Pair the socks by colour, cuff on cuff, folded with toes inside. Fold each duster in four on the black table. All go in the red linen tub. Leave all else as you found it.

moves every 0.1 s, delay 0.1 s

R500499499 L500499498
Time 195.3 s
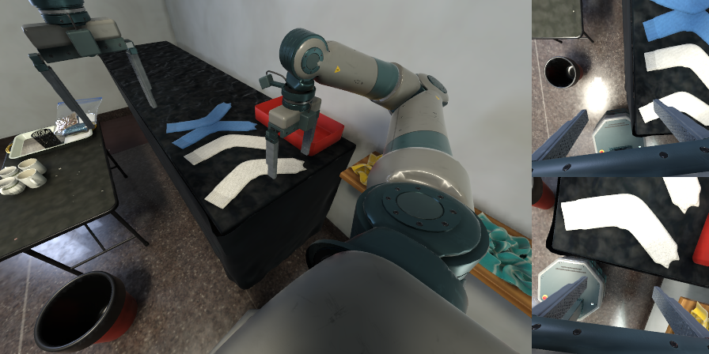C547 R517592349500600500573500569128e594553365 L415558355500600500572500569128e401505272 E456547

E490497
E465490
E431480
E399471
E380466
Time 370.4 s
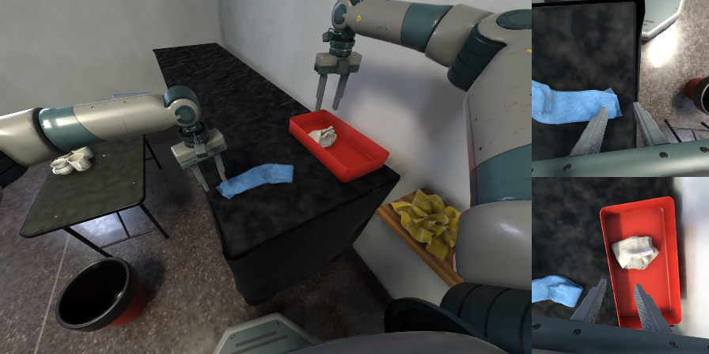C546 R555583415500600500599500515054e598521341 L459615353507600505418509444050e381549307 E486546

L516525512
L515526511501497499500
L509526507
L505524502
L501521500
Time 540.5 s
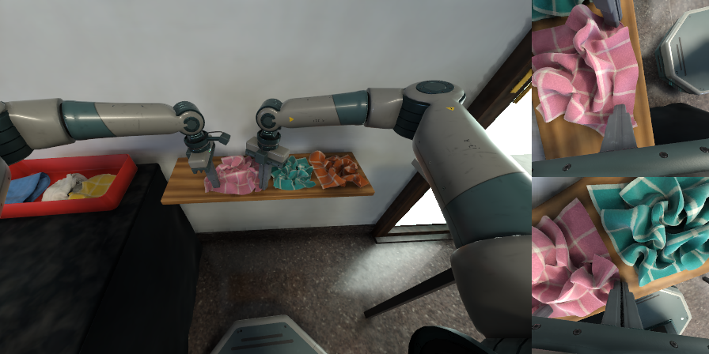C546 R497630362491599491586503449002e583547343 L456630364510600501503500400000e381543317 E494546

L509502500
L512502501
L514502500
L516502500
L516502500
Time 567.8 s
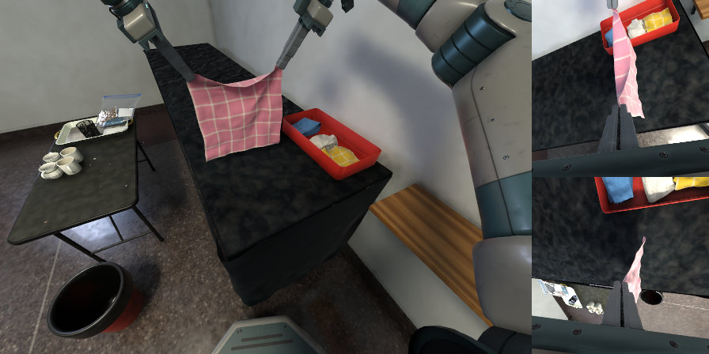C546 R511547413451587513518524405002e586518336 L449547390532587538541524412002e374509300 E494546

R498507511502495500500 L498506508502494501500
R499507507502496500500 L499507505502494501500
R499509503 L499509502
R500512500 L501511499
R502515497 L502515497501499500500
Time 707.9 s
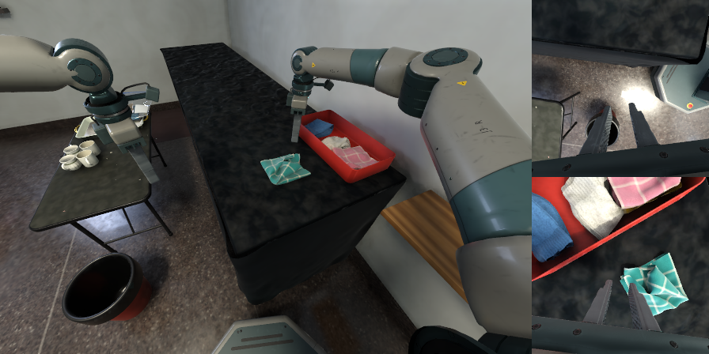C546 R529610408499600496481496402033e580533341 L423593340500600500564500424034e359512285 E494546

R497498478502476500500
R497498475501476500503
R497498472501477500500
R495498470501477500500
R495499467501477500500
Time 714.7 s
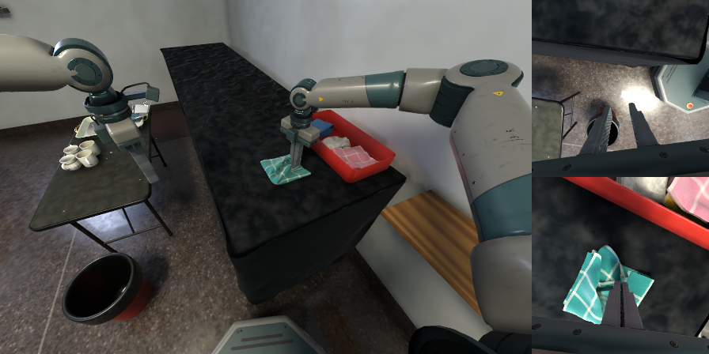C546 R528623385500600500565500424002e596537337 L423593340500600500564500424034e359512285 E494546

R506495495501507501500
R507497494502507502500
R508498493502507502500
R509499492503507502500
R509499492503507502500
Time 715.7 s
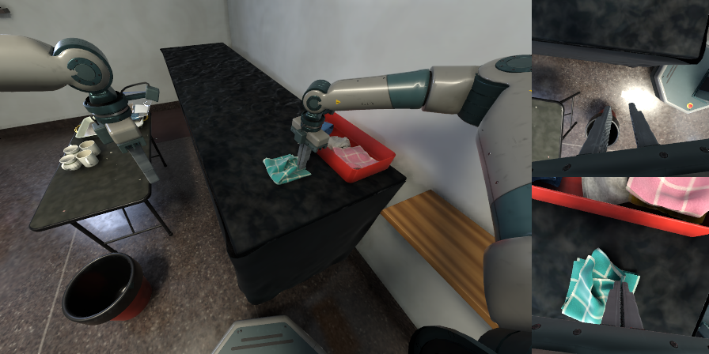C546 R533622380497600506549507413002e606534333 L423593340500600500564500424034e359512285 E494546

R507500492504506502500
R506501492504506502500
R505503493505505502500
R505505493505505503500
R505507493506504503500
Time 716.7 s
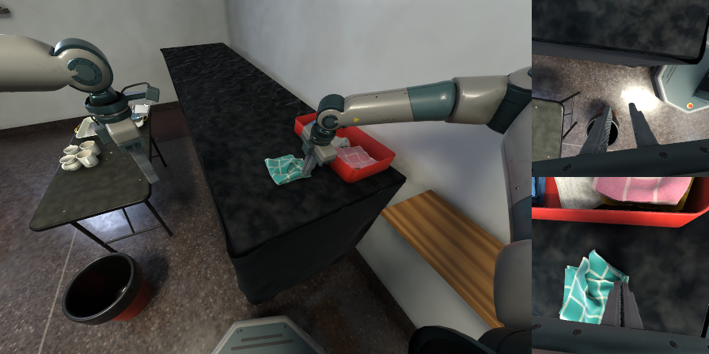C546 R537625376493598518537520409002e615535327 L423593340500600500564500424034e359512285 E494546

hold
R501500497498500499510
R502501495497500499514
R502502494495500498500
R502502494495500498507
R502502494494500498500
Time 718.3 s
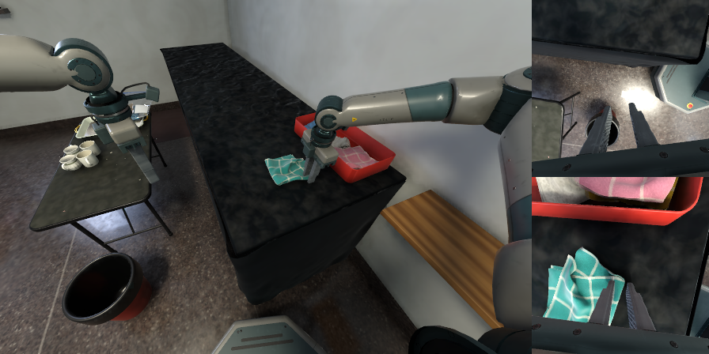C546 R539627370496599509537510408023e615536328 L423593340500600500564500424034e359512285 E494546

R500480498
R500467499e500482496
R500458499
R500457499
R500462499500502500503
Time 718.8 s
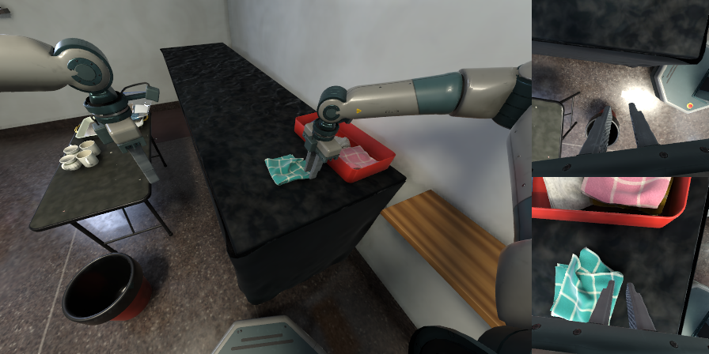C546 R539619370496599509537510408023e616531326 L423593340500600500564500424034e359512285 E494546

R501474500499508500500
R501486501498515500500
R501493503498520500500
R501497505498523501504
R502498508498524501500e492496504
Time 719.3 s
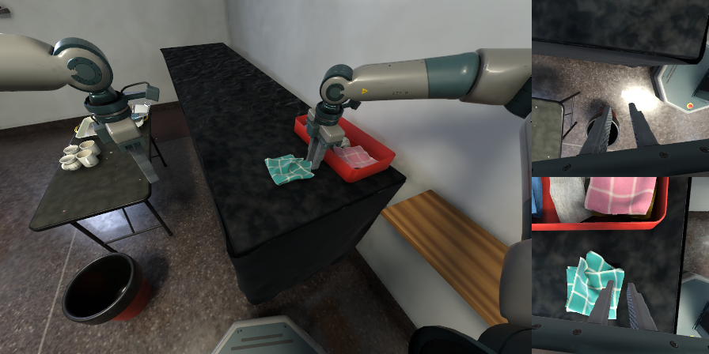C546 R539609370497600509525509404026e615526325 L423592340500600500564500424034e359512285 E494546

R503499510498524501500
R503499513498524500500
R503499515498524500505
R503499517498524500500
R503499519498524500500
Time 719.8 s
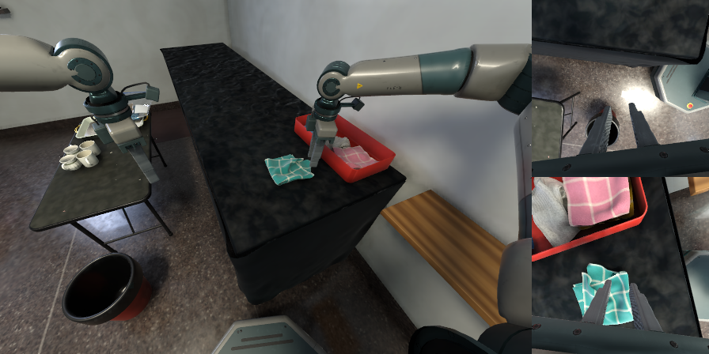C546 R540609375499600506494506400035e612525327 L423593340500600500564500424034e359512285 E494546

R503499521499524500500
R503499523499524500504
R504498526499524501500
R504498527498524501500
R504498529498524501500
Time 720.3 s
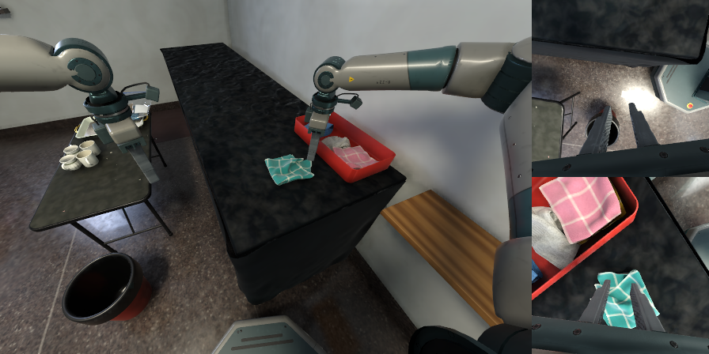C546 R541609383500600504462503408039e608526330 L423593340500600500564500424034e359512285 E494546

R504499530498524500505
R504499532499524500500
R505499531499523500500
R504499523500517500500e481502509
R502499513500510500500
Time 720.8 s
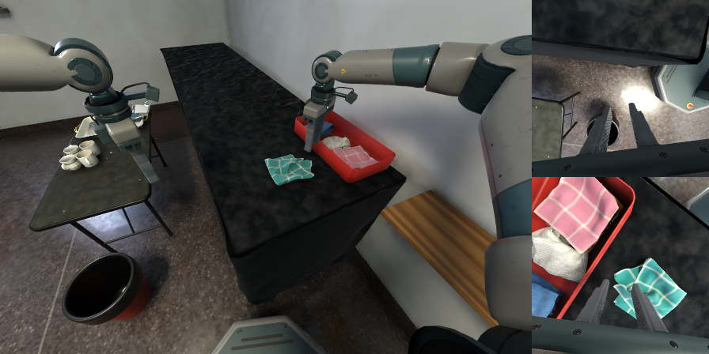C546 R543609395500600500434500424044e601528333 L423593340500600500564500424034e359512285 E494546

hold
hold
R501499500
hold
B500500499
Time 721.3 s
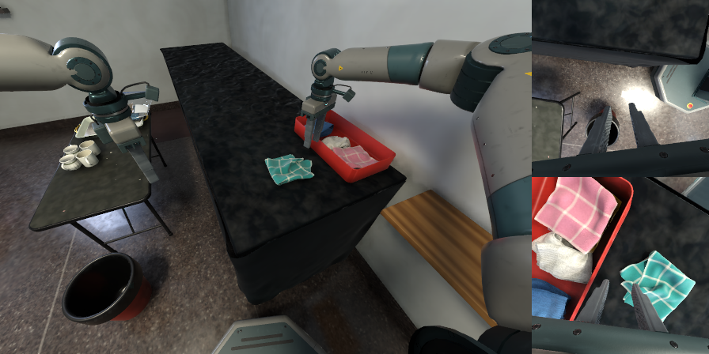C546 R543609399500600500428500431044e598527334 L423592340500600500564500424034e359511285 E494546

B500500490
B500500473
B500500455
B500500443
B500500437
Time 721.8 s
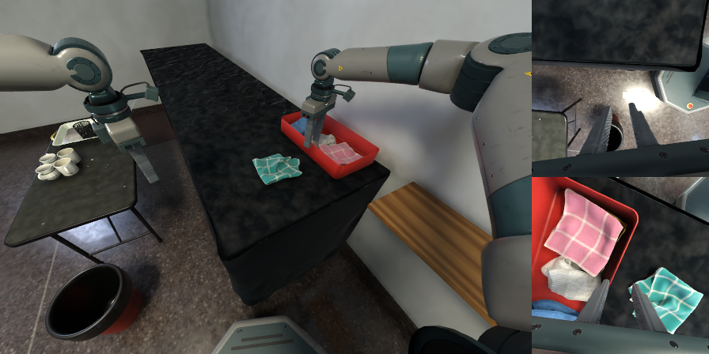C546 R544609399501600500428501430044e599527335 L423593340501600500564500424034e359512285 E494546

B500500439
B500500448
B500500463
B500500482
hold
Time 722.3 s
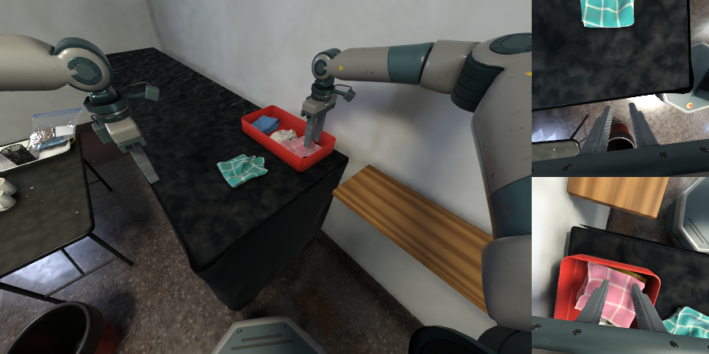C546 R543609399500600500428500430044e598527334 L422592340500600500564500424034e358511285 E494546

hold
hold
hold
R501499499
hold
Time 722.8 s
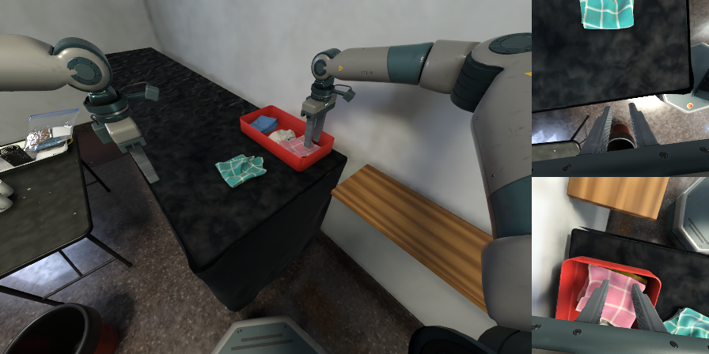C546 R543609399500600500428500430044e598527334 L423592340500600500564500424034e359511285 E494546

hold
L508502507500506500500
L517505516500512500500
L524508523500516500500
L527509526500518500500
L527510526500519500500
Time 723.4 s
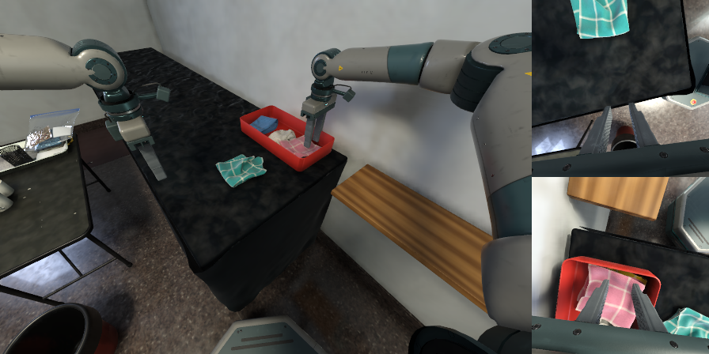C546 R543609399500600500428500430044e598527335 L426594344500600500557500418034e362512290 E494546

L527509527500519500500
L528509527500519500500e529506532
L528509527500519500500e530506531
L528509527500519500500e530508530
L527509527500519500500e530509529
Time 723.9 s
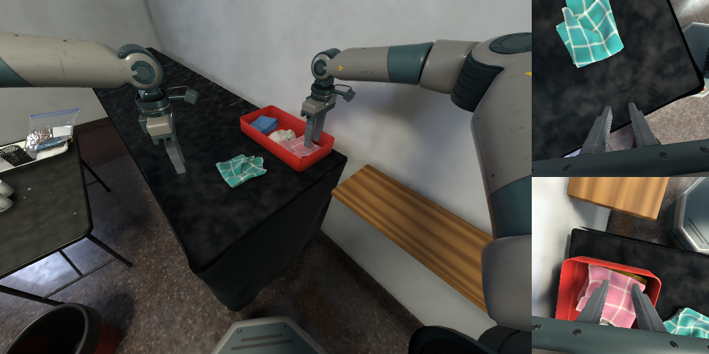C546 R543609399500600500428500430044e598527334 L438598355500600499532499405034e372514301 E494546

L527509527500519500500
L527509526500519500500
L527510526501519500500
L527510526501519500497
L527509527501520500500
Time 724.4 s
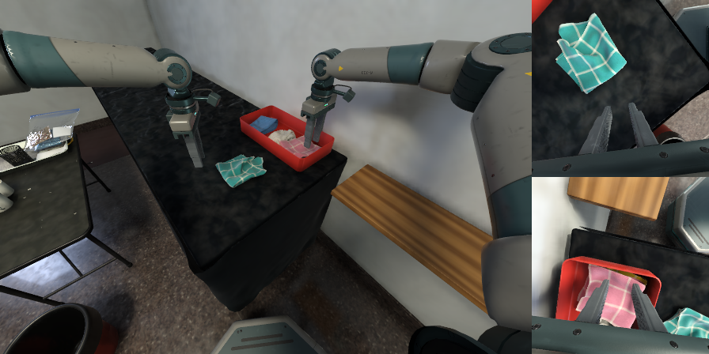C546 R543609398500600500428500430044e598527334 L447602365499600498510498401034e384518312 E494546

L527509527500519500500
L527509527500519500500e535514522
L527510527500519500500e536514521
R500499499 L527509527500519500500
L527509526500519500500
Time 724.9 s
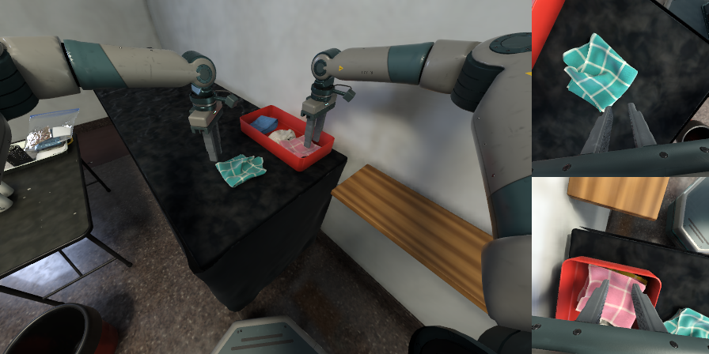C546 R543609398500600500428500430044e598527334 L459606377499600498481497402031e396523320 E494546

L527509526500519500500
L527509526501519500500
L527510527501519500500
L527509527501519499500
L526510527500519500500
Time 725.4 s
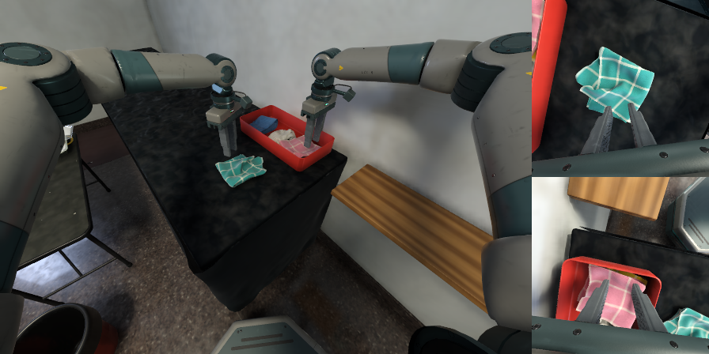C546 R543609398500600500428500430044e598527334 L469610387498600498457497410031e410529327 E494546

L526509527500519500500e546519512
L526510527500519500500e550519511
L527509527501519500500
L527509527501519500500
L525508525501518500500
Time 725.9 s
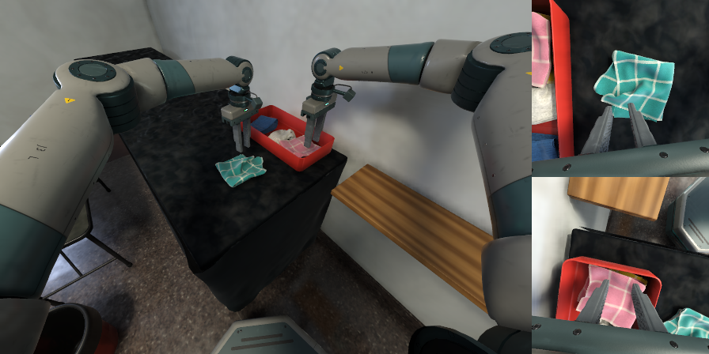C546 R543609398500600500428500430044e598527334 L480614398498600497435496424031e427536332 E494546

L518506518501514500500
hold
hold
hold
hold
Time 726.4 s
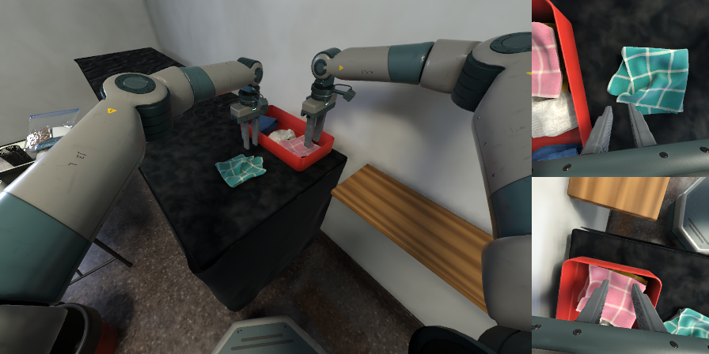C546 R543609398500600500428500430044e598527334 L485616404498600498425497434031e441541333 E494546

hold
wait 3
L499498497
hold
hold
L499499498
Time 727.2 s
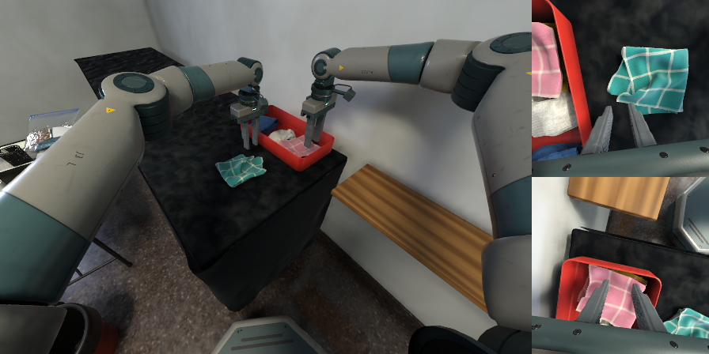C546 R543609398500600500428500430044e598527334 L485616404498600498425497434031e441541333 E494546

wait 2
L499506498
L499513499
L499518499
L499519500
L499518499
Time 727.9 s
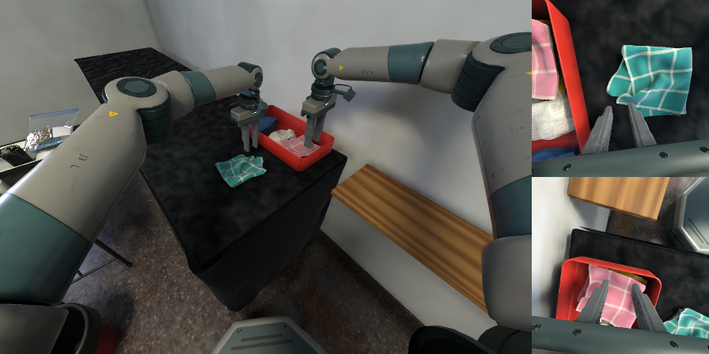C546 R543609398500600500428500430044e598527334 L485619404498600498425497434031e441543333 E494546

L499517499
L499515499
L499513499
L499512499
L499511499
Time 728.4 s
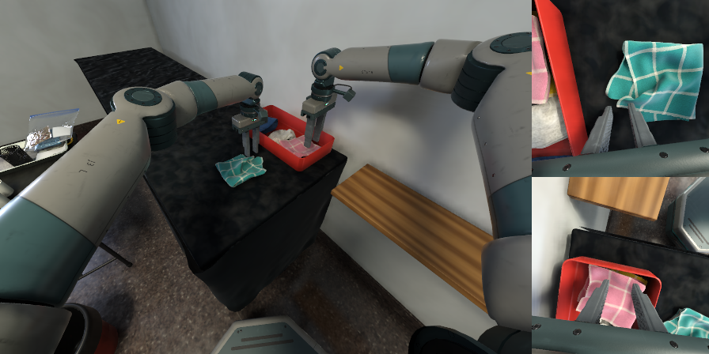C546 R543609398500600500428500430044e598527334 L485626404498600498425497434031e441547334 E494546

L499509499
L499507499
L499504498
hold
hold
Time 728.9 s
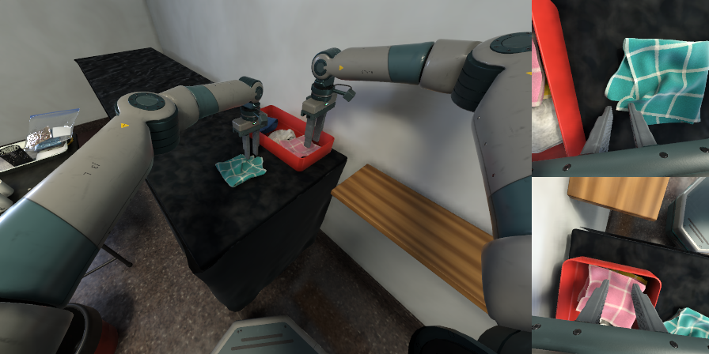C546 R543608398500600500428500430044e598527334 L485629405497600498425497434031e442549334 E494546

L499502498500500500496
hold
hold
hold
L499502498500500499495
L498502497e501500500
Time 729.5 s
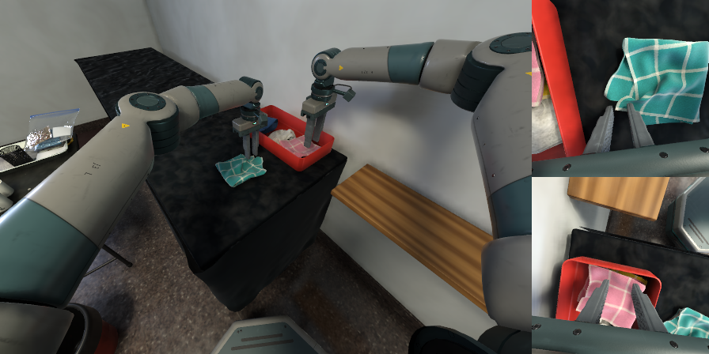C546 R543609398500600500428500430044e598527334 L485629405497600498425496434022e442550334 E494546

L498501496500500499494
L497501496
L496501495501500500496
L495501495
L495501495500500500496
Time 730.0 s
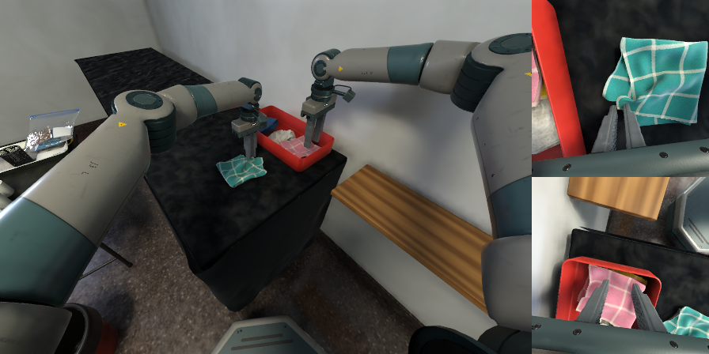C546 R543609398500600500428500430044e598527334 L484630404498600498425497434013e441549334 E494546

L495501494
L496502495500500500497
L496501495
L497501496500500500505
L497501496
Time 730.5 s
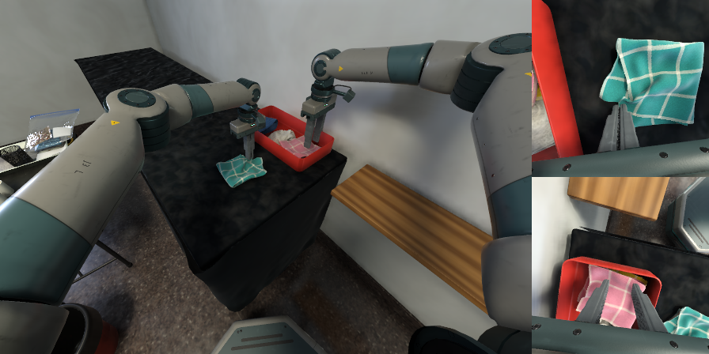C546 R543609398500600500428500430044e598527334 L483630403497600498425497434002e437548334 E494546

hold
hold
L498501497500500500495
hold
hold
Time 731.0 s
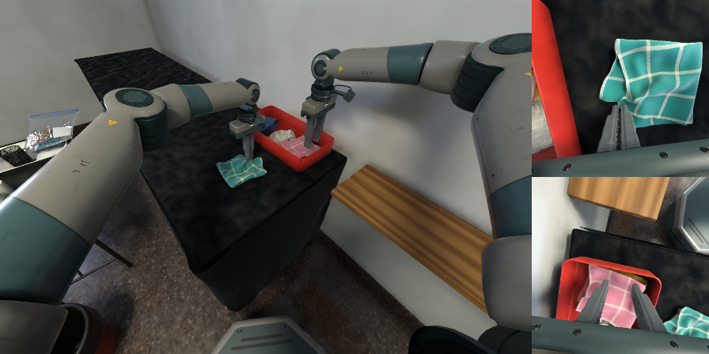C546 R543609398500600500428500430044e598527334 L483630402497600498425497434002e437548334 E494546

hold
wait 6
R497497499500499500497 L497493496500498499500
R495495499500498500495 L496485494499497498500
R493493500 L495478492499495497500
R491492500500498500500 L494474491499495497500
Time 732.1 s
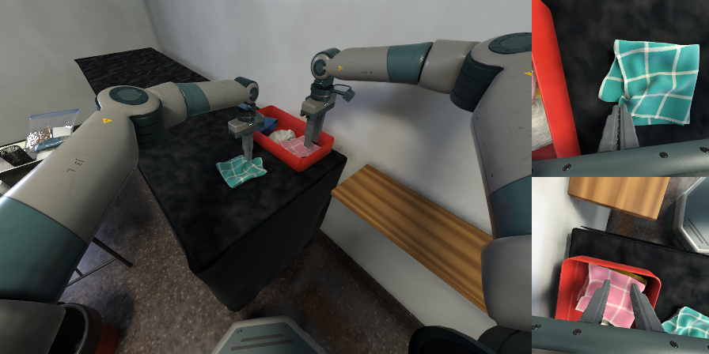C546 R543609398500600500429500430039e598527334 L482628401498600498426497433002e435547333 E494546

R489492500500498500500 L494474490499494497500
R487493500500497500496 L494476489499494497500
R486493500500497500500 L492479488499494497500
R485494500500497500500 L492480488499494497500
R484495500500497500500 L492482487499491496500e480490496
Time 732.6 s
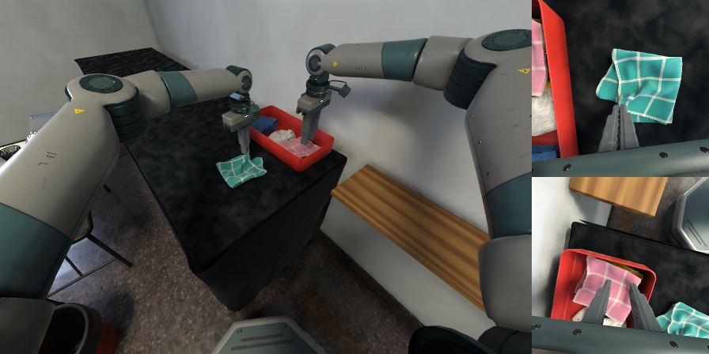C546 R538606399500600500431500427035e595526335 L480619398502600497431500427002e427541333 E494546

R483496499 L493484486498487494500e478490495
R481498499500497500500 L492486485498484493500
R479498499500498500497 L492486485497482492500
R474499499500497500500 L492487483497482492500
R470499499 L492487482497482492500
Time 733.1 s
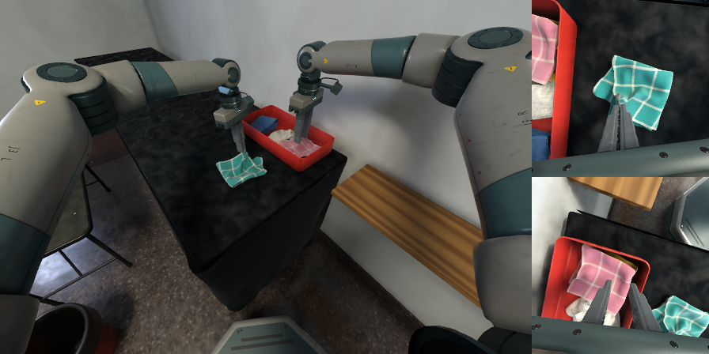C546 R532605399500600500434500425034e590526337 L477613394510599496444502417002e417536330 E494546

R467499499500497501500 L492487481497482492500
R464499499 L491487480497481492500
R462499499500497501500 L491488479497481491500
R460499498499497501500 L490489478497482491500e464497486
R461499498 L489490477497482492500
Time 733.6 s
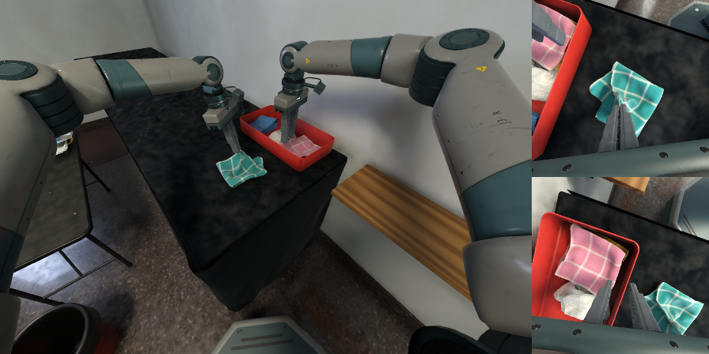C546 R519605399499600499436499423032e581527340 L474608386522597497469504405001e403534326 E494546

R462499498499497500500 L489491476497482492500
R465499499500497500500 L489492475497482492500
R467499499 L489493474497482492500
R471499500500498501500 L488494473497482492500
R476500500500498501500 L489496474497483492500
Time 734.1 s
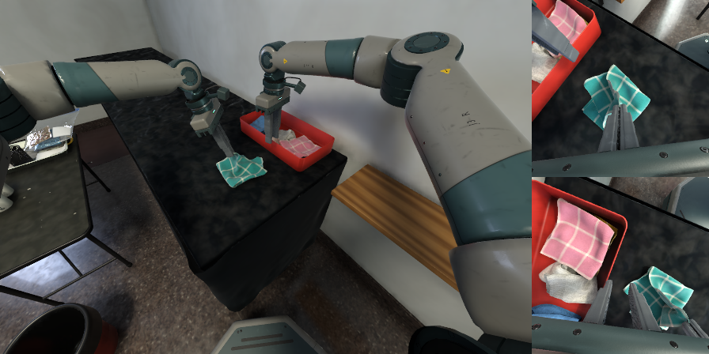C546 R505605399499600498439498420032e568528342 L470606377533594500493503400001e388532319 E494546

R481503500500498501500 L492497480497487494500
R484506500
R487512501
R490518501
R492523501
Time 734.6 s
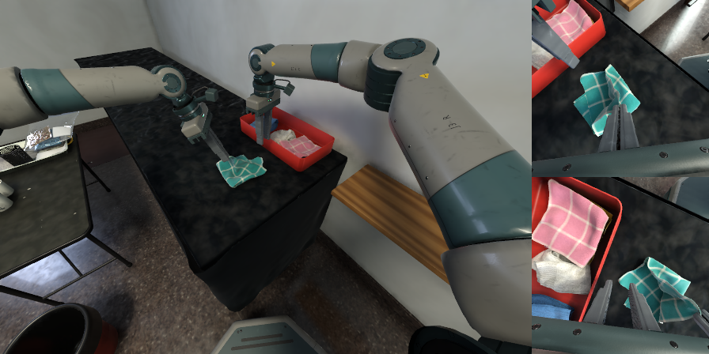C546 R497607400498600498441497419032e561530343 L467605372539592502507500400001e378533313 E494546

R494525501
R496518500
hold
hold
hold
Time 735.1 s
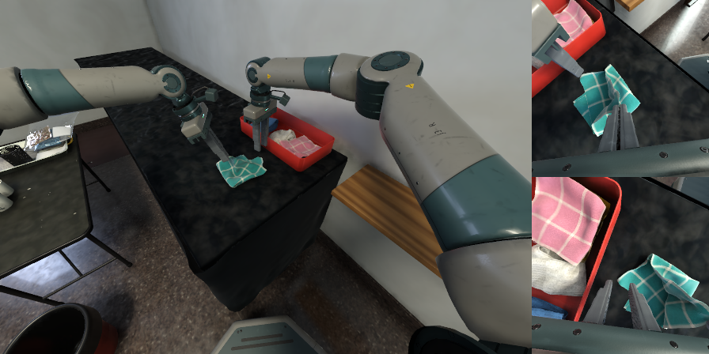C546 R495615400498600498441497419032e558535344 L467605372539592502507500400001e378533313 E494546

hold
hold
hold
R501499499
R502499499 L502499500
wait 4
R500506499
R500513499500499500500e493507501
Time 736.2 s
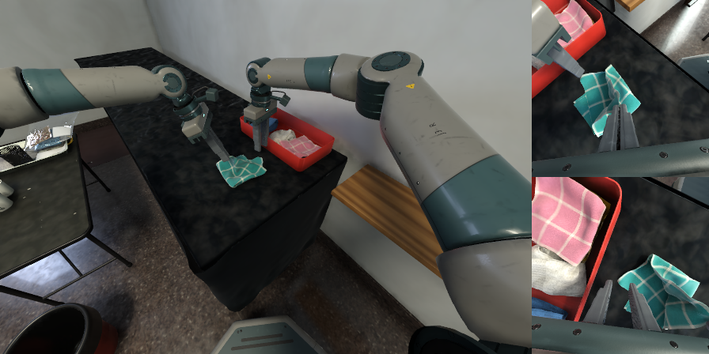C546 R495615400498600498441497419032e558535344 L467605372539592502507500400001e379533313 E494546

R499519499e492511501 Le501500501
R499520499
R499519499500499500500
R499518499500498500500
R499517499
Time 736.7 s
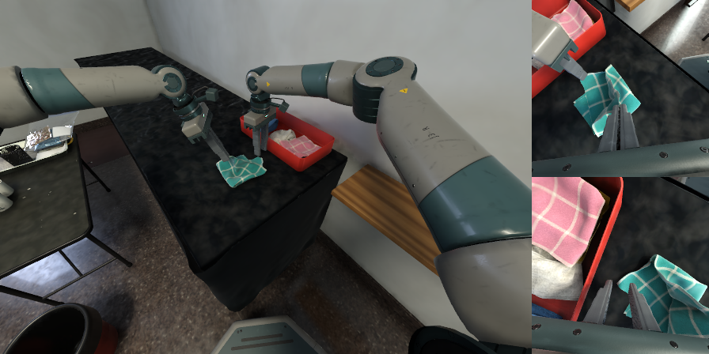C546 R495621401498600497442497419032e557538344 L467605372539592502507500400001e379533313 E494546

R500515499
R501514499
R501513499
R501511499
R501509499
